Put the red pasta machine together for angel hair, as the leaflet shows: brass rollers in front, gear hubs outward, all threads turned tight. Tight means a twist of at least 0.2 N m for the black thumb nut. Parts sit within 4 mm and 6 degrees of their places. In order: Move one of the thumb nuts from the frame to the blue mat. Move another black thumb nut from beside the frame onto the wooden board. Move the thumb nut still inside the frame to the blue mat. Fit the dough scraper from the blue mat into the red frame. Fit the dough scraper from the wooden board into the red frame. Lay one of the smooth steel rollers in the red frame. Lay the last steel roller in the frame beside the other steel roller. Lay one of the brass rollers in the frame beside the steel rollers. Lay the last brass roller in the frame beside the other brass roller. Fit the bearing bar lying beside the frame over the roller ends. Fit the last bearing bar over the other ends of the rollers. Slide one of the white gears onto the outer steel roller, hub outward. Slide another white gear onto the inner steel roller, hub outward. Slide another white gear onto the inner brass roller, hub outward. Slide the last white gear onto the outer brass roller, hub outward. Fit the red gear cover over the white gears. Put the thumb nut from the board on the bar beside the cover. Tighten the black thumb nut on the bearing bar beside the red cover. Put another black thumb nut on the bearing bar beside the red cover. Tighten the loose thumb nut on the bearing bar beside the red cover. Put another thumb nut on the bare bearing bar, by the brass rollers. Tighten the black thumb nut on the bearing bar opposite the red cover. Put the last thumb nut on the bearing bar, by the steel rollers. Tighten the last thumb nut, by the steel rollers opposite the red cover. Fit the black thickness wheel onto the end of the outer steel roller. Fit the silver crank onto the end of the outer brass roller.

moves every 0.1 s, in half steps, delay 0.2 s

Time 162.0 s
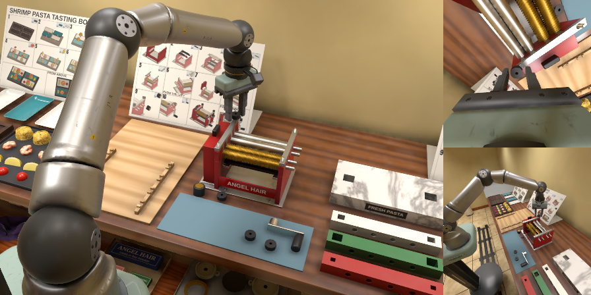C536 R509659504500600500427500431035e448577441

R501498501500382500500
R501500499500384500500
R500500500500384500500
R500500500500384500500
R500500500500384500500e519490488
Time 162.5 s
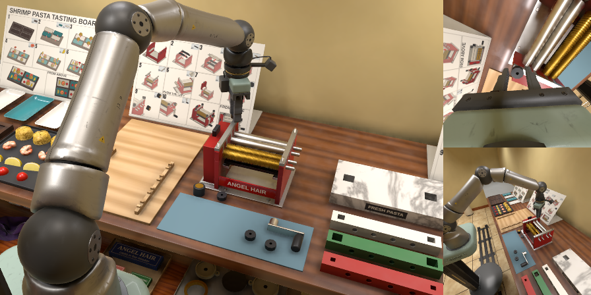C536 R509659504500600500530500405035e454573437

R500500500500384500500
R500500500500384500500
R500500500500384500500
R500500500500384500500
R500500500500384500500
